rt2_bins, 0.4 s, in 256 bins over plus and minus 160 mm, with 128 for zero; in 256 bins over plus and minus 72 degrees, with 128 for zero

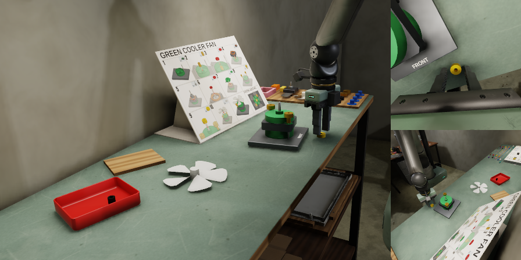R 359 -216 25, 0 1 -100, -27 -96 0, 36. Base. Camera 79 846 404, 53 -78 -33, -84 -54 -7

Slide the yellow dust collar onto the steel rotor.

0 128 128 119 128 128 128 172 128 128 128
